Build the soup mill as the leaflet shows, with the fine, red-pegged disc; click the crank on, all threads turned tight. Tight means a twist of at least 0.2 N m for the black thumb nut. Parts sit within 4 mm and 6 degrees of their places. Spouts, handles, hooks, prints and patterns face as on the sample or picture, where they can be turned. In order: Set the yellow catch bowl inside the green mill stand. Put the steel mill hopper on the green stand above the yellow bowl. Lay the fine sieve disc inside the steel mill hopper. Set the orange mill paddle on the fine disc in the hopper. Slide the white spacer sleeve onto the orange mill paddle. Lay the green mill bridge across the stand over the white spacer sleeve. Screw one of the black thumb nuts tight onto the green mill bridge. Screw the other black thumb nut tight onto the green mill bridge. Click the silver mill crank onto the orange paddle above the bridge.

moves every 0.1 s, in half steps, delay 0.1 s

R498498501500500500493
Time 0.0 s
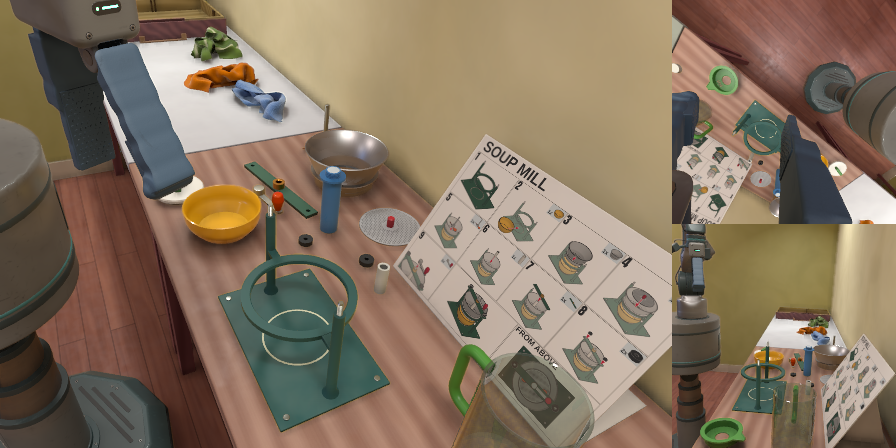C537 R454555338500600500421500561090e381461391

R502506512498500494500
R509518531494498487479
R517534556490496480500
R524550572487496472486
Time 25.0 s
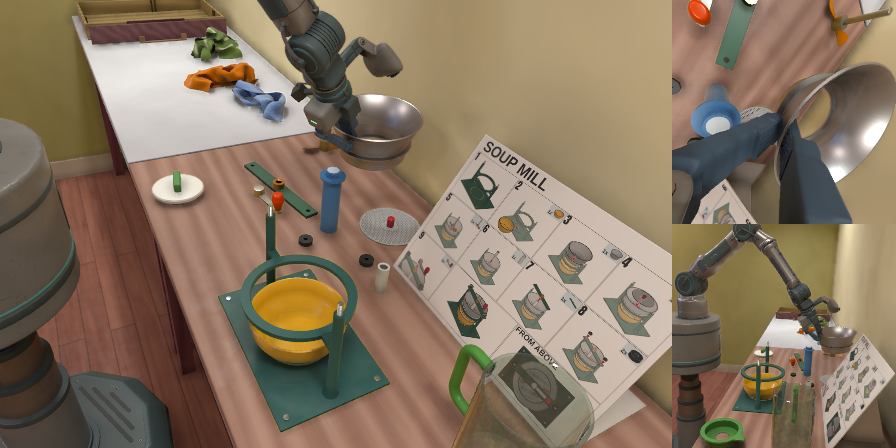C537 R518611468532586540556449565004e429489425

R523440403506510494500
R514454395503512495500
R500472389499512498500
R491484386499512498500
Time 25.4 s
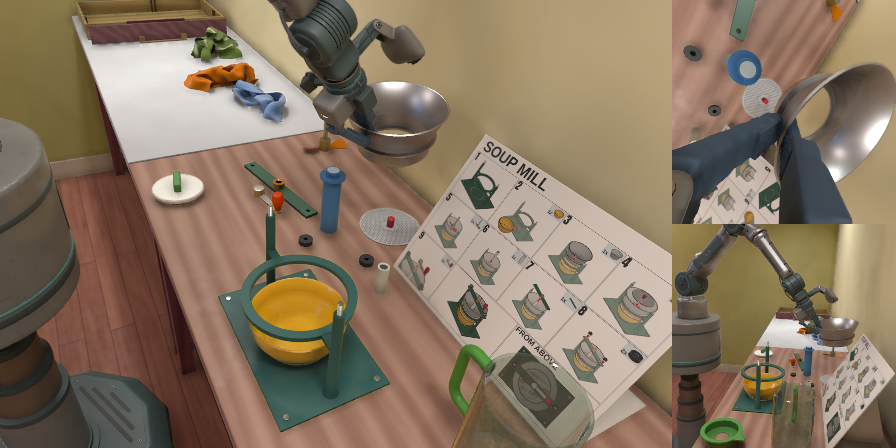C537 R522601447538584540559445559004e426484414

R484494384499512498500
R480496385498512499500
R474496387496512499500
R468496386496512501500
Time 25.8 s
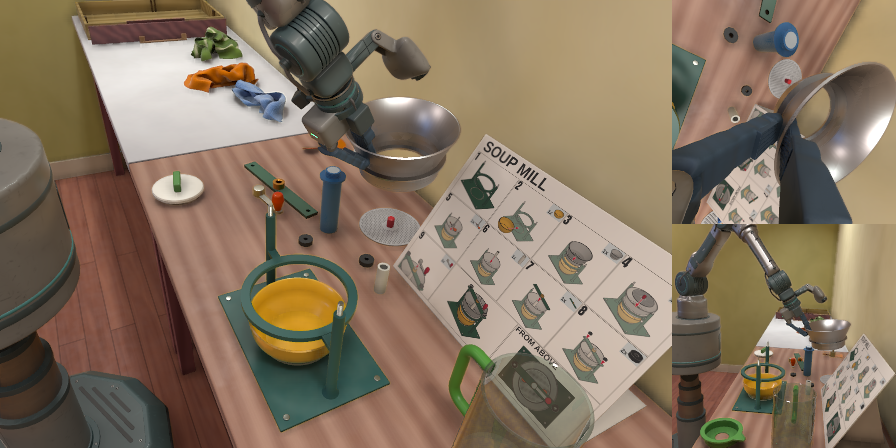C537 R520600423541584535564446555004e422481404

R462496388498514501500
R454500391498514501500
R442508398496512501500
R432512406495510504500
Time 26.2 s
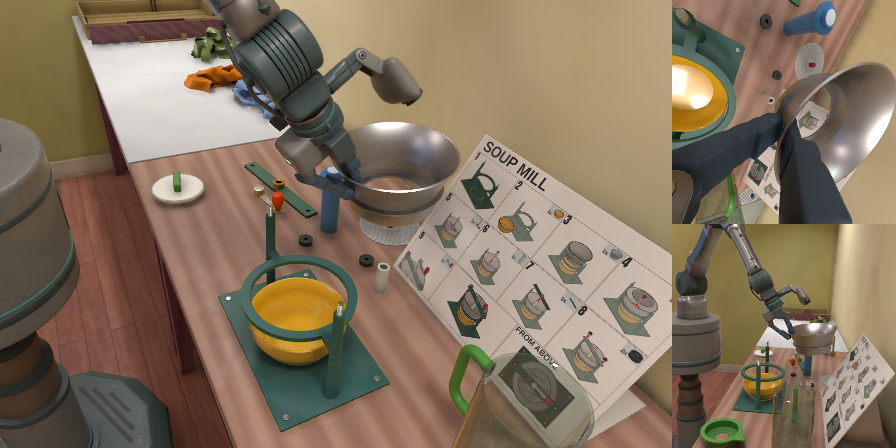C537 R512601400543585530569448550004e417478395

R421518417495510506500
R412522424496510507500
R406526432496508507500
R406528437497508509500
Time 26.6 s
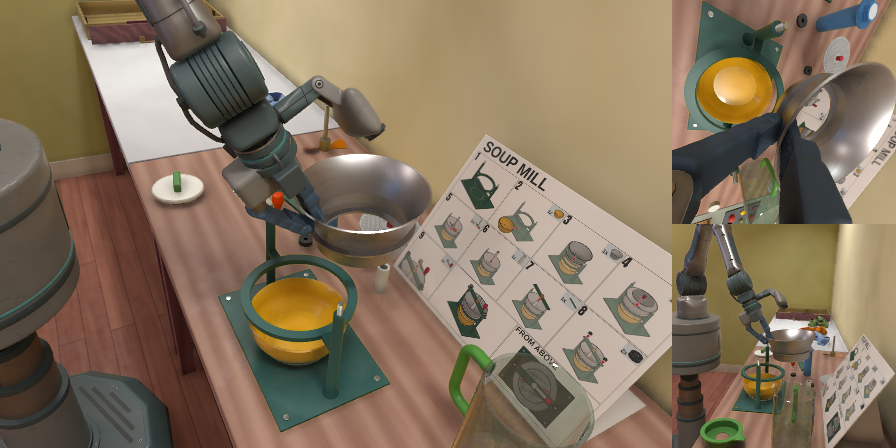C537 R496605383541588524575453547004e411476388

R415530446497508509500
R428530455498506507500
R452528473499504504500
R474524485
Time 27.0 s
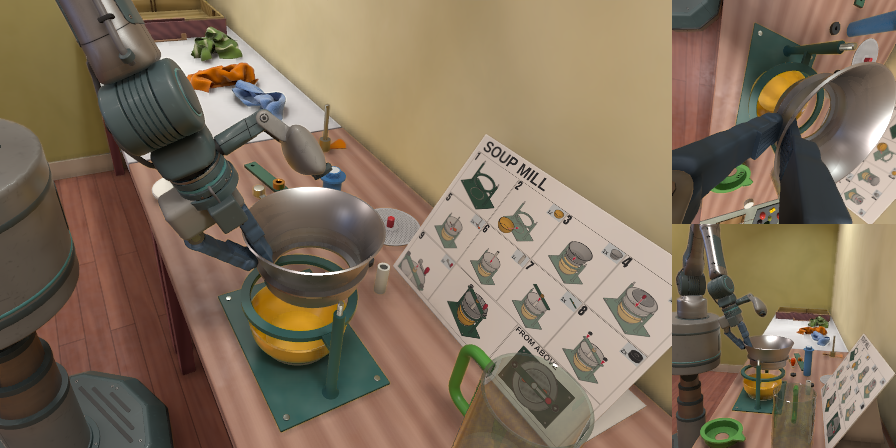C537 R480612373536591520580459544004e409475383

R490514495
hold
hold
hold
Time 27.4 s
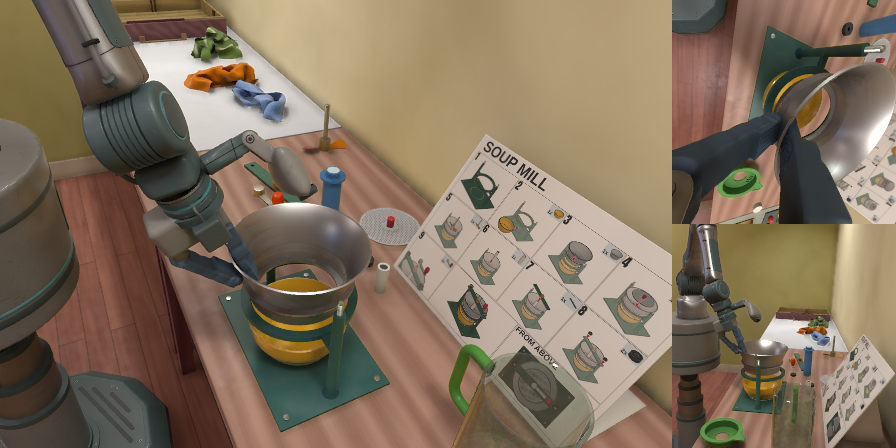C537 R478615371535591520581460543004e410476382

hold
hold
R501494502
hold
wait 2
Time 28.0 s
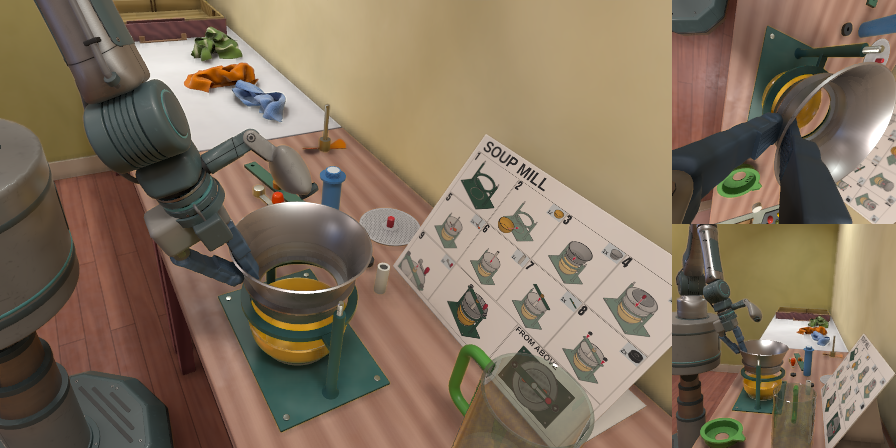C537 R479615372535591520581460543004e410476382

hold
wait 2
R499506502501500496500
R499516502
R499522502
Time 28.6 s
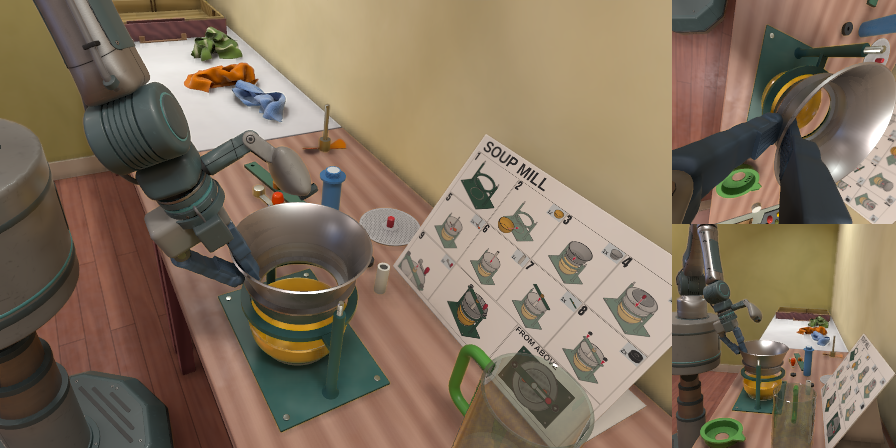C537 R479617372536591520580459543004e411478381

R498520501
R498522501
R498522499
R498520499
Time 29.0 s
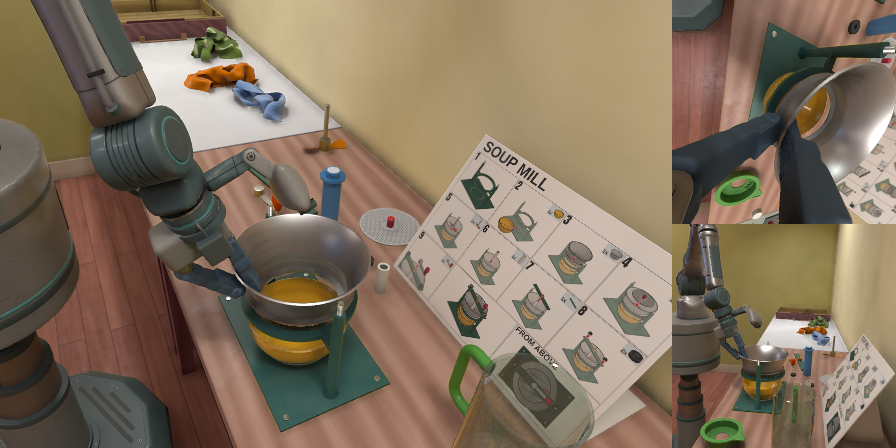C537 R479622372536591520580459543004e414480380

R498516499
R498506501501500498500
hold
hold
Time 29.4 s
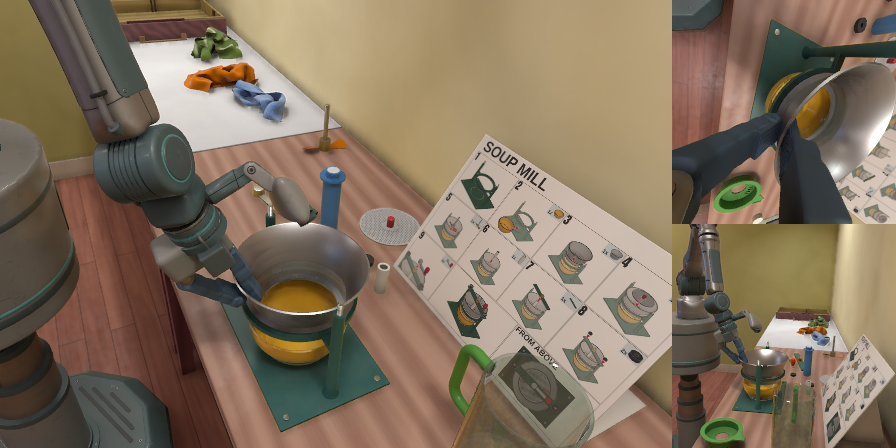C537 R479626372537591520580458543004e416483379

R496496499500500500518
hold
hold
hold
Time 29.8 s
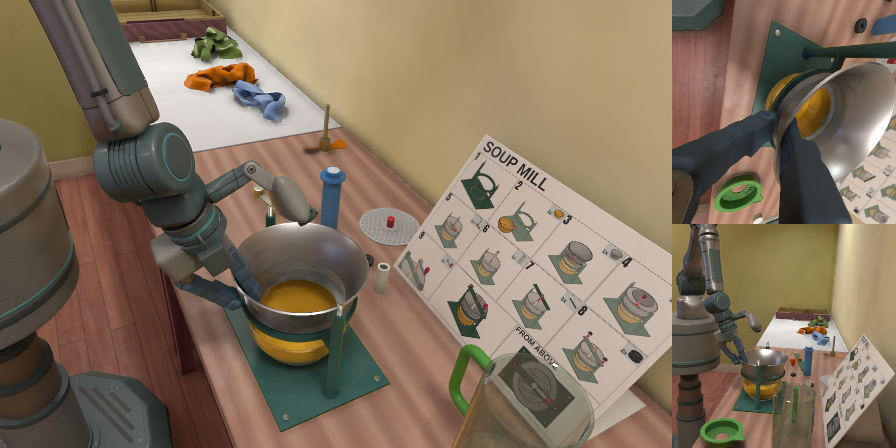C537 R479625372536591520580459543024e416482379

R498498501
hold
hold
R491474497
R483446493499498498500
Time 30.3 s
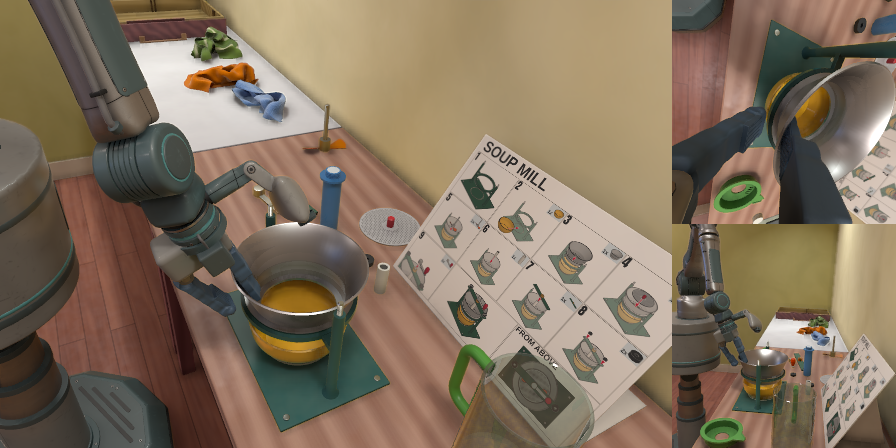C537 R479624372536591520580459543024e415482379

R482418495494490495500
R492412507488480493503
R524436537477464492500
R556468567470452492505
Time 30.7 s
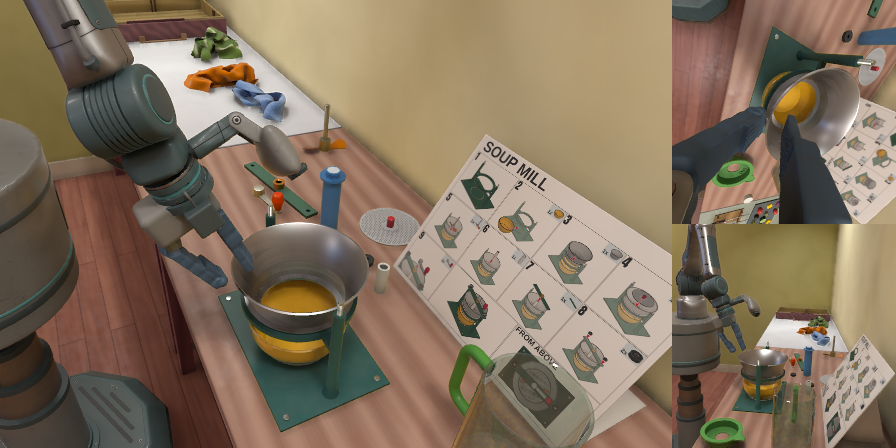C537 R478609374538591517571460558027e405472386

R576490586469444493500
R579496589468444491500
R577496588469446486500
R575494588471446486504
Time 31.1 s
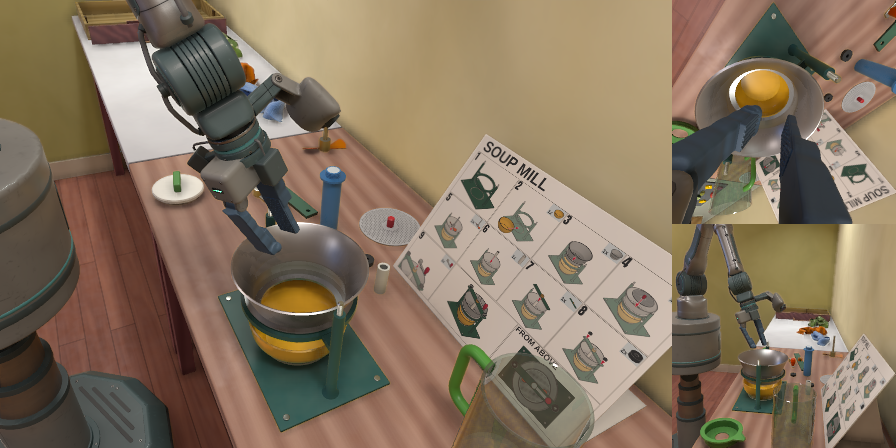C537 R494608392538592510540474588029e412474397

R573494589473446487500
R573496591477446486500
R573496591479446487500
R570496594483444491500
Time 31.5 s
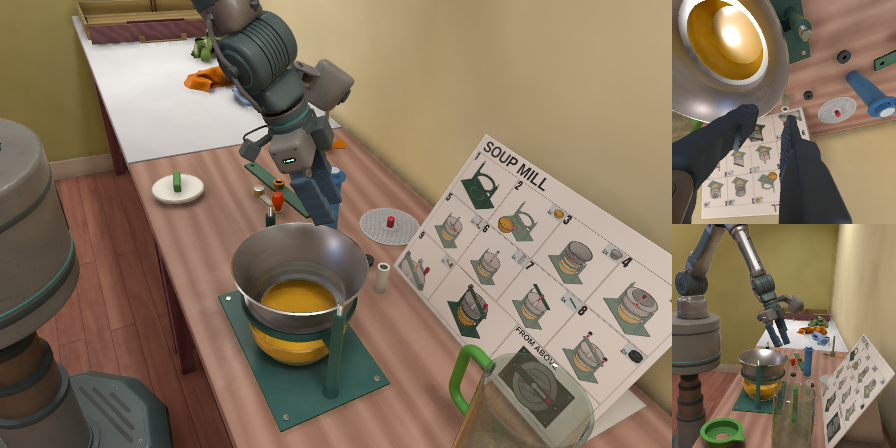C537 R510608410543590510501489599033e419479407

R565498597484442494500
R561502599485442498500
R556516596484444503500
R551534593485444507500
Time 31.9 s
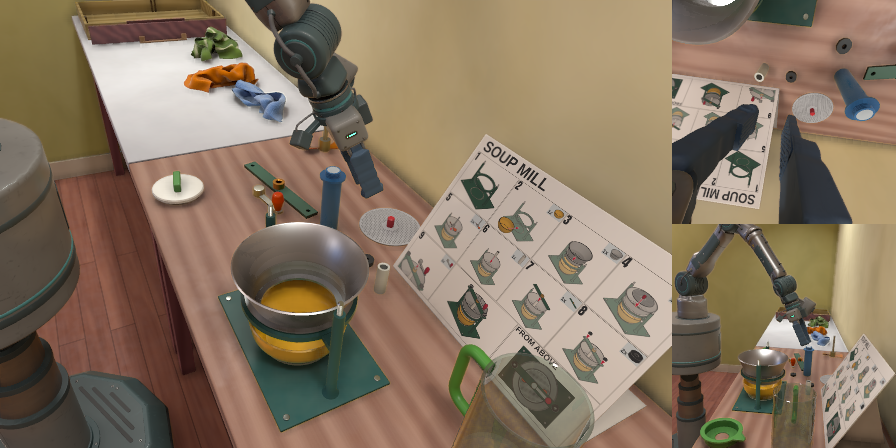C537 R523609431538591515460501592033e428487415

R544554589485446513500
R538566583484446515500
R531576576482448518500
R527580569481450520500
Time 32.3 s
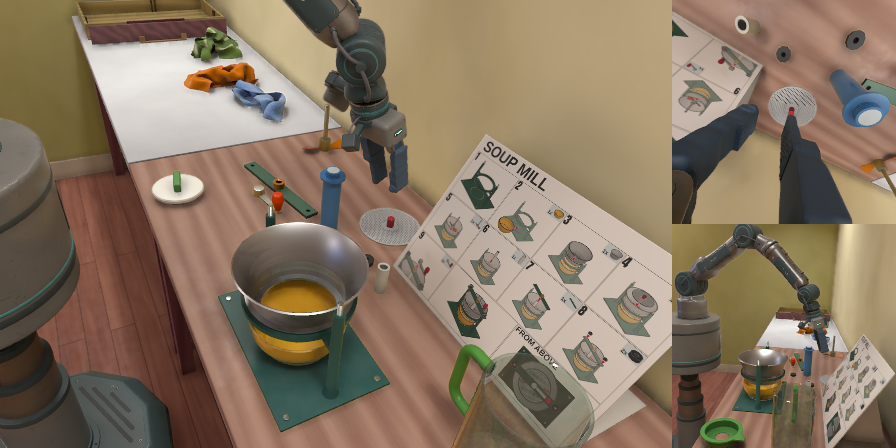C537 R532623448521597515428505569033e441505425

R525578563480454523500
R523572556477458522500
R517560541480466517500
R511548528485476511500
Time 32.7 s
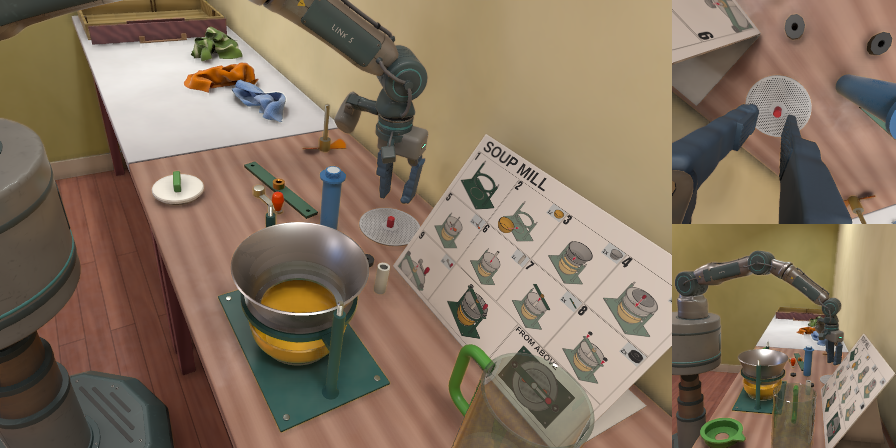C537 R537637459504600505411501546033e450527433

R505536515493488504500
R500530508498496501500
R499516502
hold
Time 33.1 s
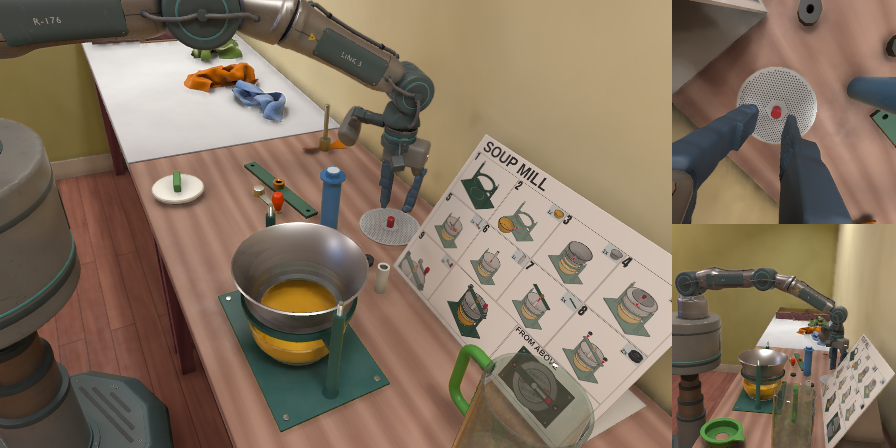C537 R538645462500600500408500539033e453546437

hold
hold
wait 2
R495496497
hold
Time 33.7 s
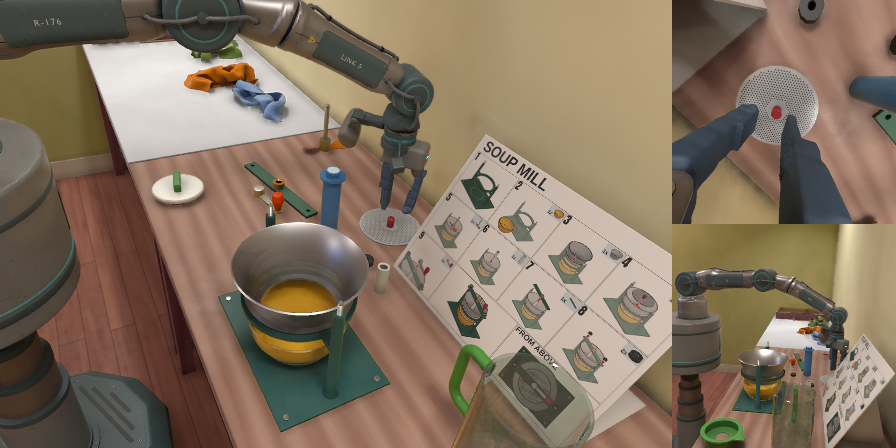C537 R538645462500600500408500539033e453546437

hold
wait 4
R496512499
R496528499
R498542499
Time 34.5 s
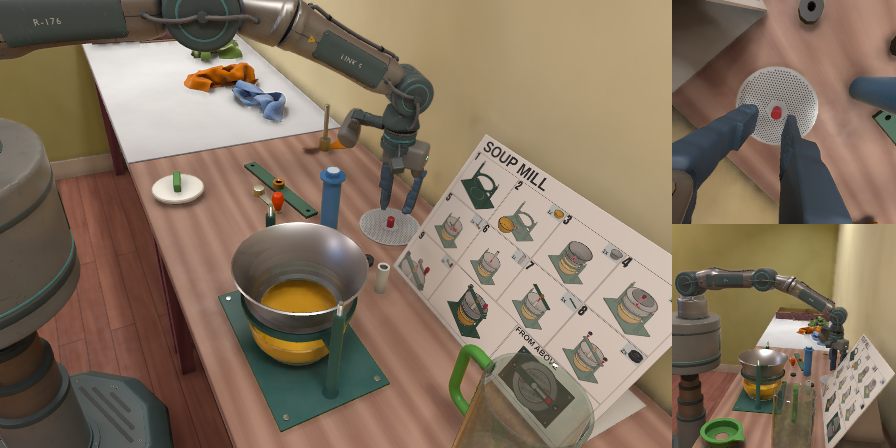C537 R538646462500600500408500539033e453547437

R499542498
R501534496
R503520495
R501506496
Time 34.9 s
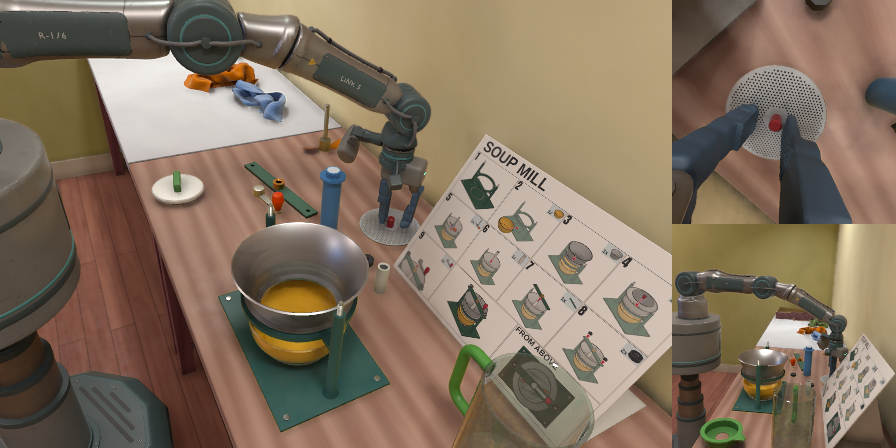C537 R539656461500600500408500539033e453557437

hold
R496496499
R496496499500500500467
hold
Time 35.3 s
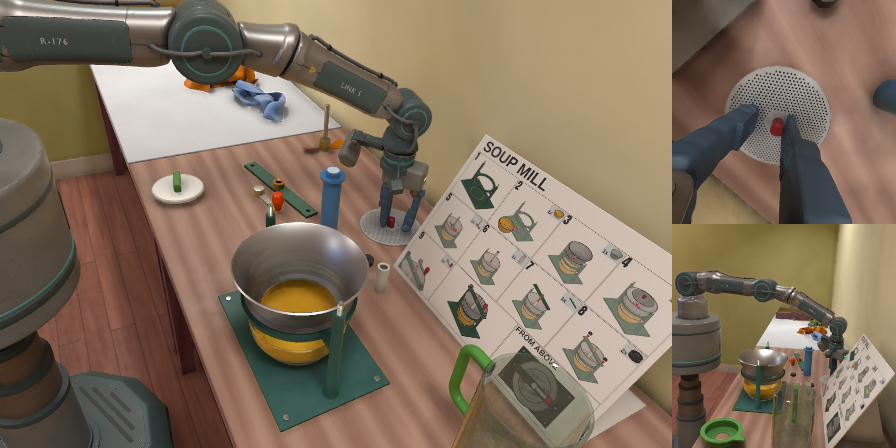C537 R539657461500600500408500539033e453558437

hold
hold
hold
hold
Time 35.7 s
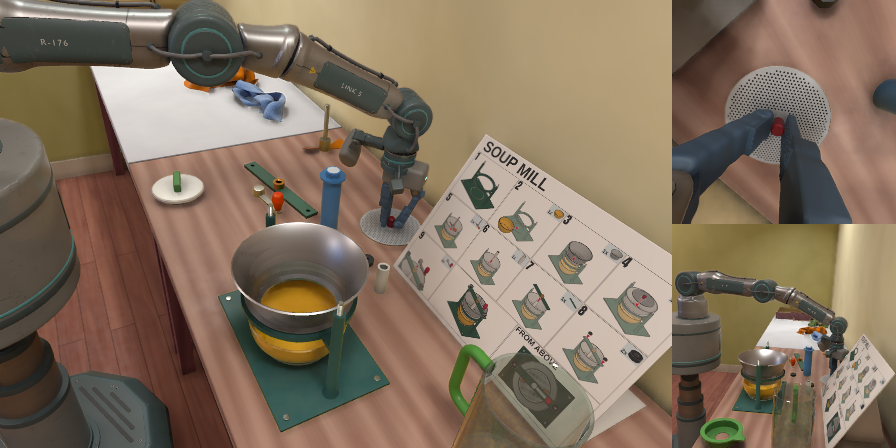C537 R540656461500600500408499539014e453559437

hold
hold
R494474495
R491448490
R487414477499496498500
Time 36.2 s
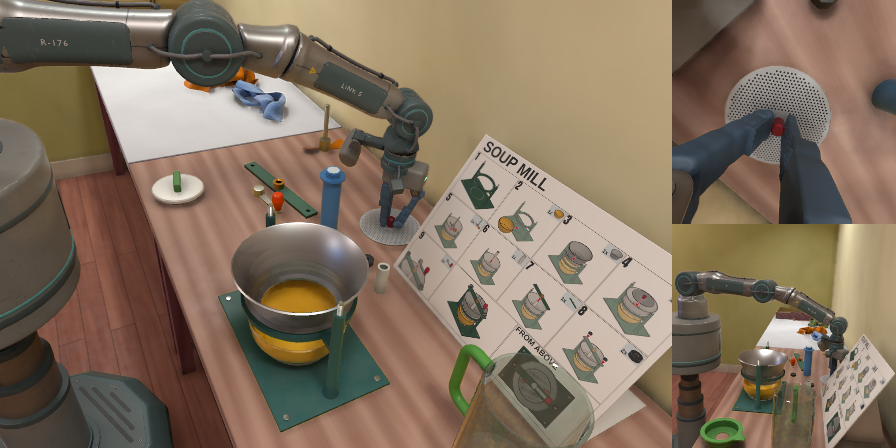C537 R539654461500600500408500539014e453553436

R478400463500492500500
R477392453500490500500
R474396449501490502500
R474398447501492502500
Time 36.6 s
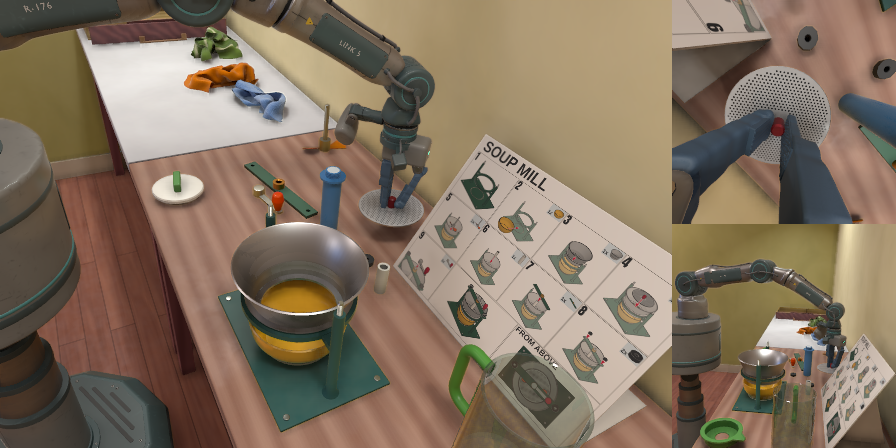C537 R536635453501600500406500534014e450528431

R473400445498492501500
R471404440498492501500
R465412433498494501500
R460430422501496502500
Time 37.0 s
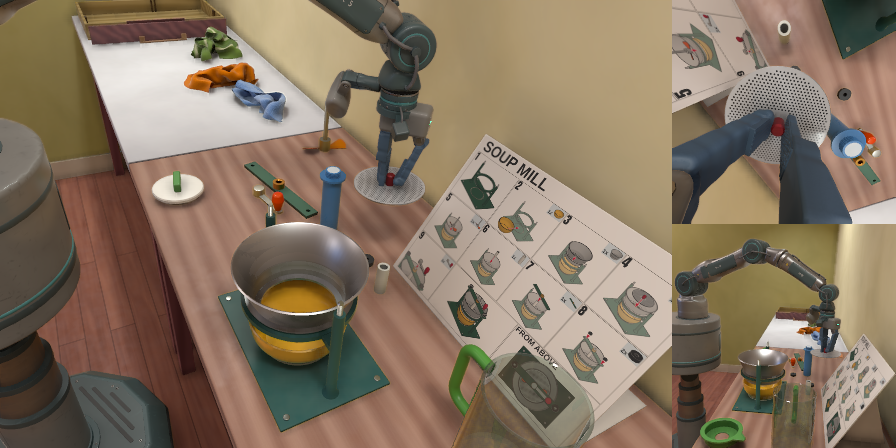C537 R530615441501600500404500528014e444509424

R452450412
R446472405
R443486402498500501500
R439496403
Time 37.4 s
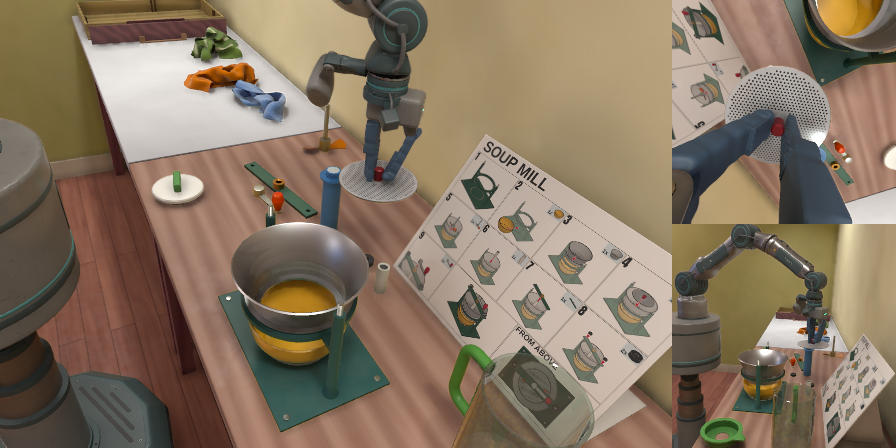C537 R521607423500600501404500527014e436496415

R438498404
R436496406498502501500
R434496407
R434498407498504501500
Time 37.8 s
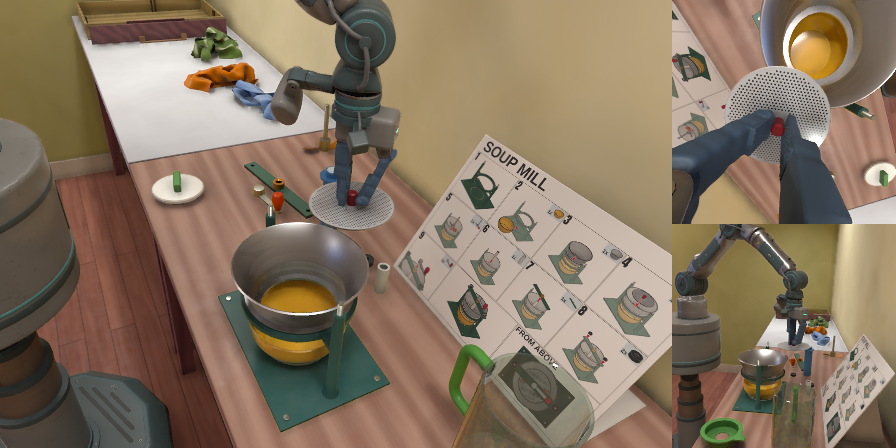C537 R509607403500600500404500528014e429488405

R434502407
R440516414
R449532428
R466554458
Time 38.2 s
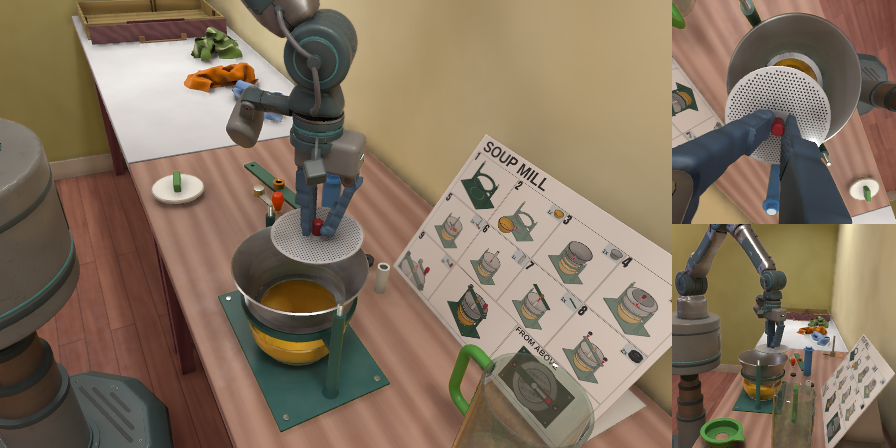C537 R496610385500600500404500529014e425484396

R485566484
R498558499
R498538501
R498514501
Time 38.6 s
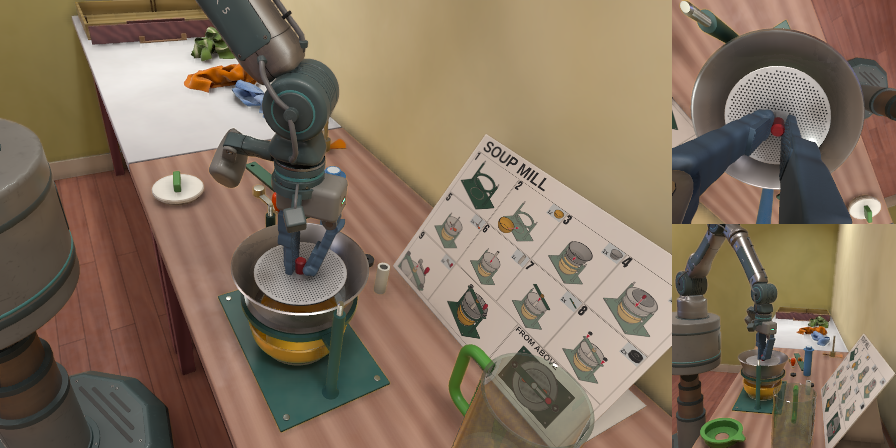C537 R494622381500600500404500529014e429490394

R496502499
hold
hold
hold
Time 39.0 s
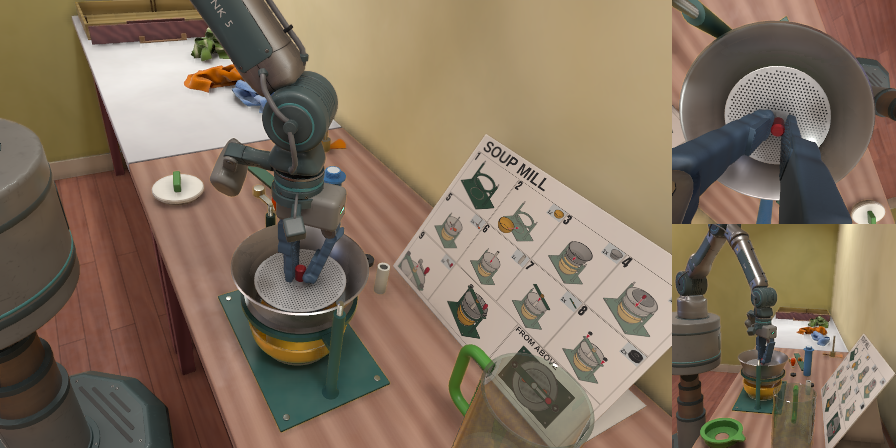C537 R494624381500600500404500529014e430490394

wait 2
R496508501501498502500
R496522501502498506500
R496532501
R498534501
R498532499
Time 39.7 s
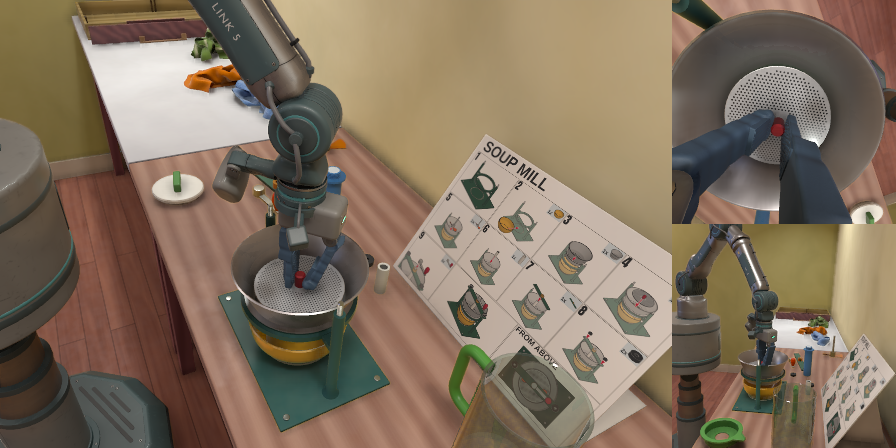C537 R494629381497600500404497528014e433495394

R496532499
R498528499
R496522501
R498510501
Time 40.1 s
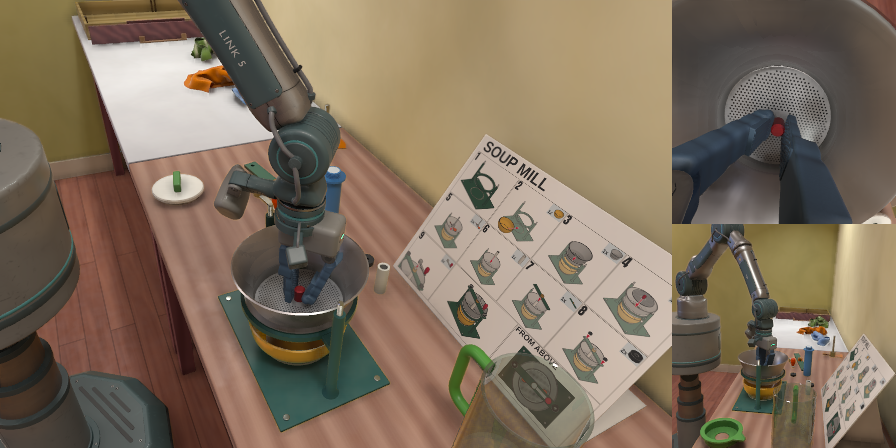C537 R494636381497600500404497528014e436499393

hold
hold
R498498499500500500515
hold
hold
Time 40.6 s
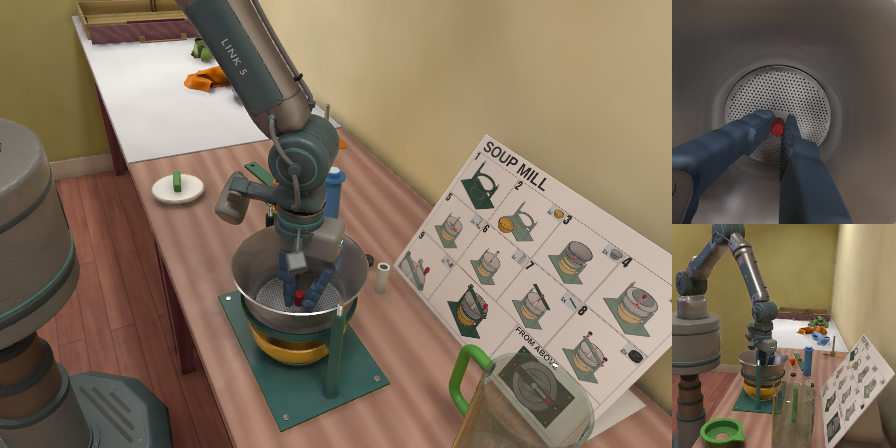C537 R494637381497600500404497528017e436499393

hold
hold
hold
R492474502
R490448503501502498500
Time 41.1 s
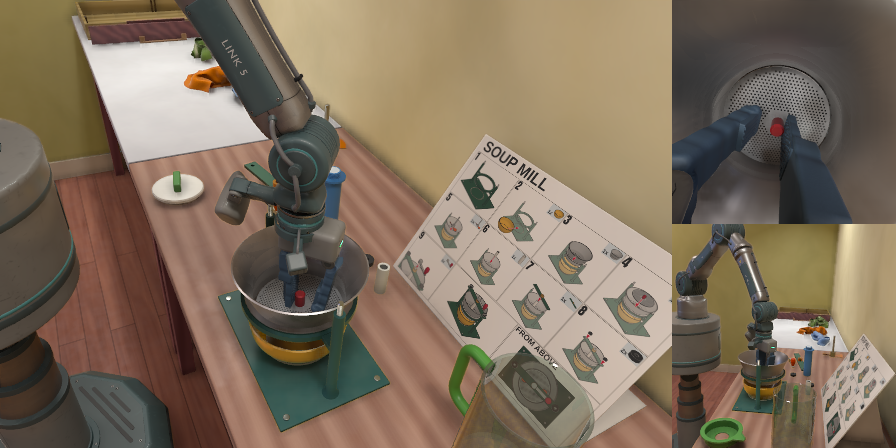C537 R494637381497600500404497528029e436499393

R494416502499510490500
R499398502497518484500
R504396522496520480500
R509408545497516478500
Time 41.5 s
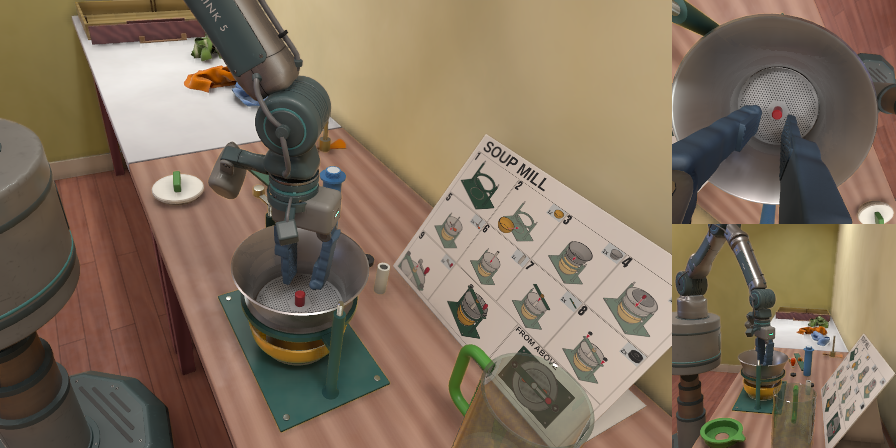C537 R493620382505600499407505536029e424484396

R516436574499510477500
R518458595501506477500
R520478609504504478500
R521488611506504479500
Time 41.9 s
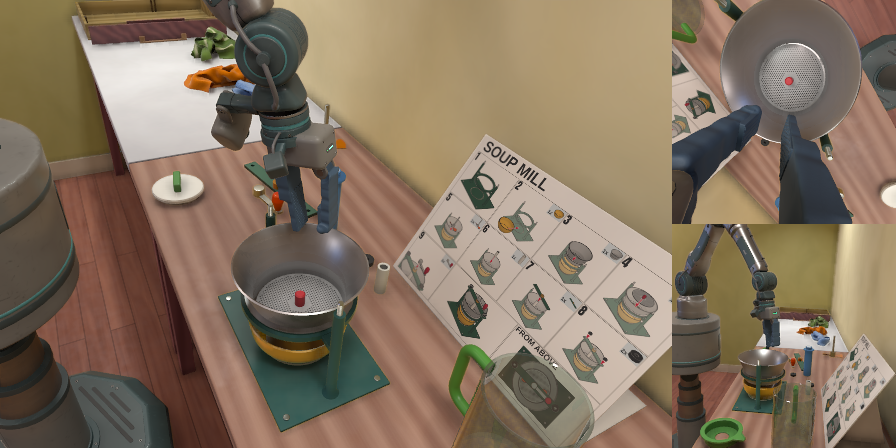C537 R497608398522598498412520543029e417476406

R521494611509502481500
R518496609511502480500
R519496611511502482500
R519496611514504483500
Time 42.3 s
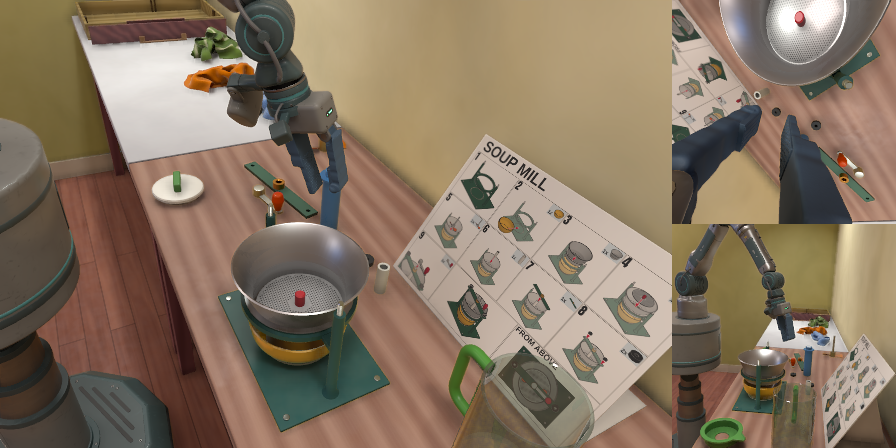C537 R501607421535594502417530546029e416476416

R518496614515504487500
R515496612514502490500
R513496613513502494500
R511496614514504498500
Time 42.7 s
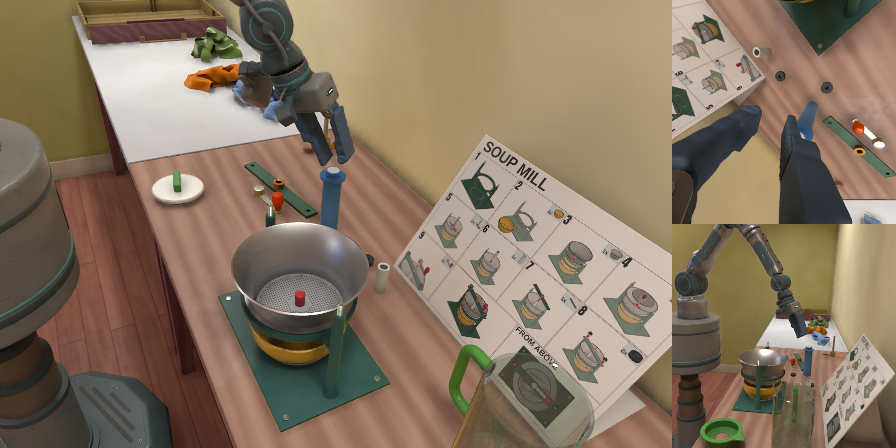C537 R505607444543590509420532551029e417478425

R508498615515504500500
R506498615515504500500
R503496614514504498500
R499496613514504498500
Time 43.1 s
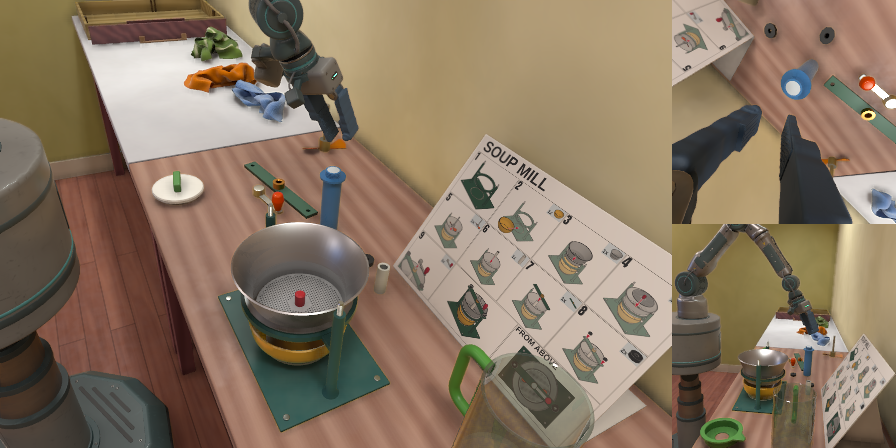C537 R507607468543589516422527557029e418481435

R497496614516504499500
R495498614516506499500
R492502613516506499500
R488506612516504499500
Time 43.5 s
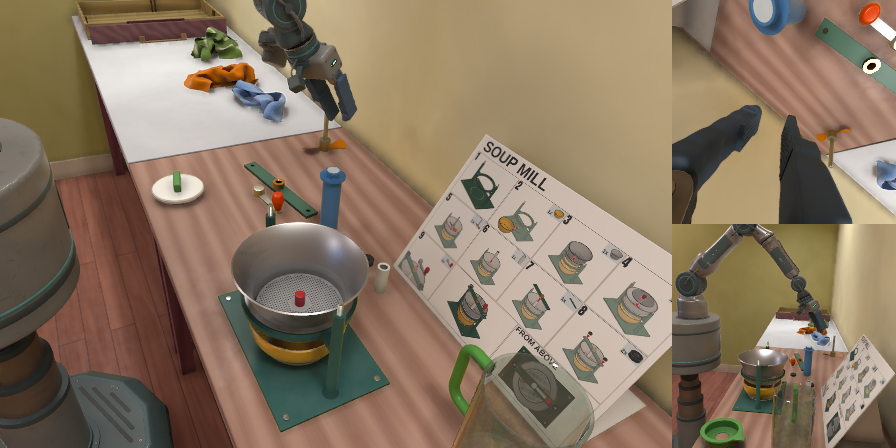C537 R507607491544587523425522563029e418485445

R485510611515504502500
R484512612514506504500
R482516612513506509500
R479518609511506509500
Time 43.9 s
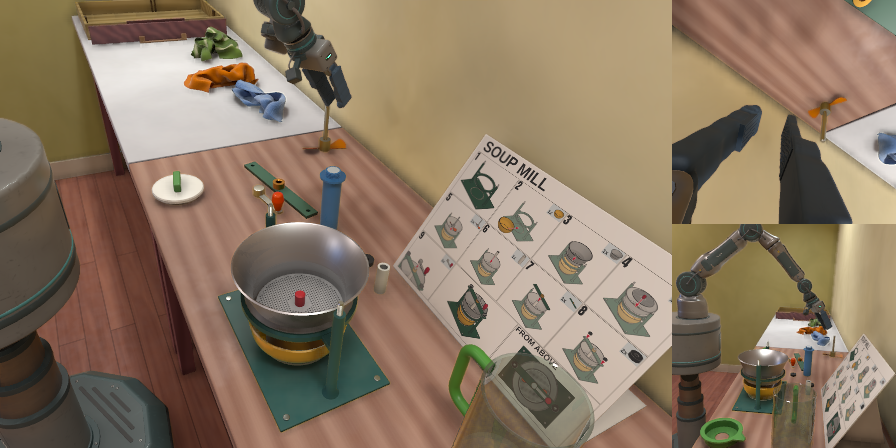C537 R505610514543585530428513568029e419492456

R478520607509508510500
R477522605509508510500
R482526591509506510500
R487528573507506508500
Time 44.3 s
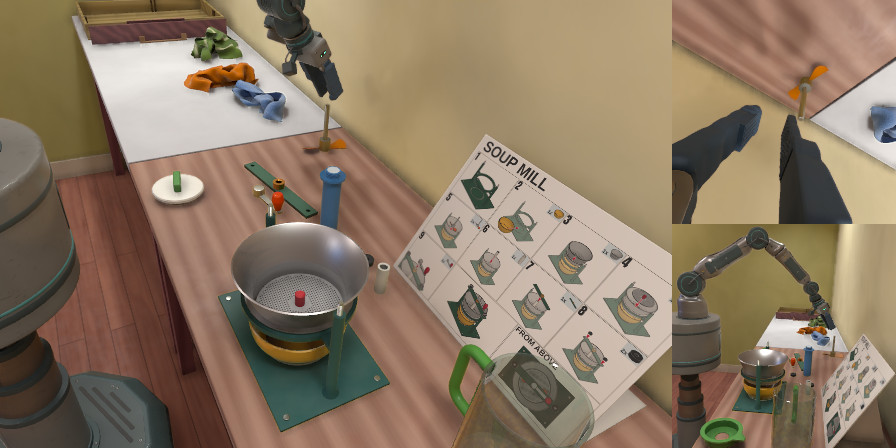C537 R501614534539586532430505572029e419499464

R494526543
R499522523
R500512506
hold
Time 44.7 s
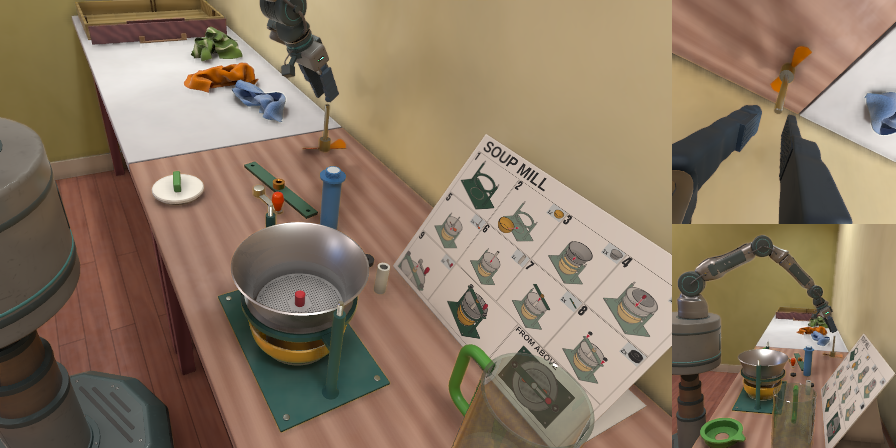C537 R500620545537587533432500574029e421508471

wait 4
R499498498
hold
R499498498
hold
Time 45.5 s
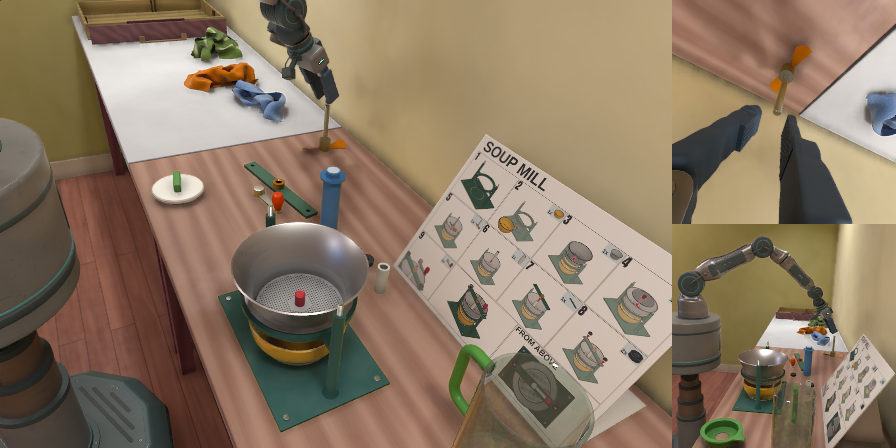C537 R500621545537587534432500574029e421508471

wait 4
R501516502
R506538505
R511556507
R512556507
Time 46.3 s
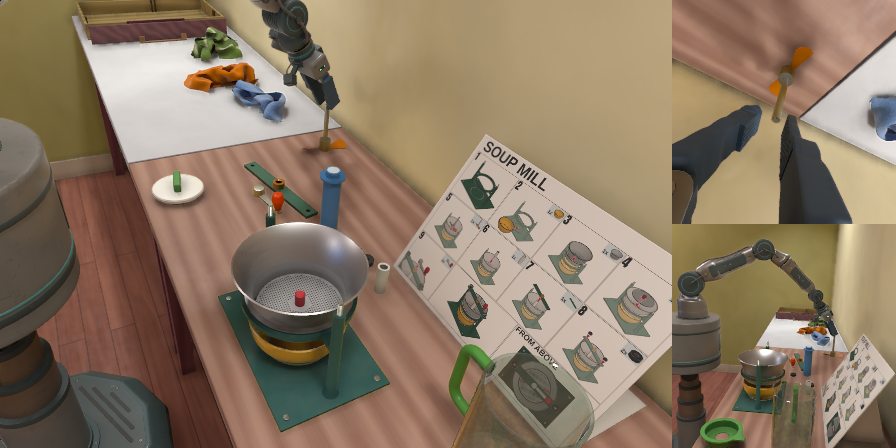C537 R501626546537587533432500574029e422511472

R511542501
R508526498
R503508497
R499502496
